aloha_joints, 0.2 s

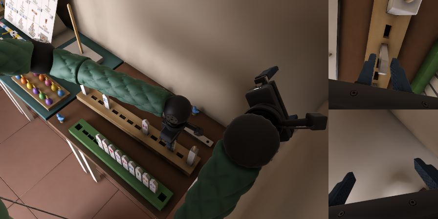R joints 14 10 11 137 14 -80 41, 705 -357 498, 95 -1 -32, -21 -77 -61, 110. L joints 51 15 -81 95 52 -91 -10, 641 -133 95, 0 0 -100, -100 -5 0, 28. Torso joints 901. Camera 257 -351 919, 47 33 -82, 63 -78 5
[0.897, 0.262, -1.414, 1.661, 0.913, -1.585, -0.176, 0.26, 0.241, 0.183, 0.189, 2.399, 0.249, -1.399, 0.708, 1.00, 0.901]

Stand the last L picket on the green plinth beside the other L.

[0.897, 0.262, -1.414, 1.660, 0.914, -1.586, -0.176, 0.00, 0.241, 0.183, 0.189, 2.399, 0.249, -1.399, 0.708, 1.00, 0.901]
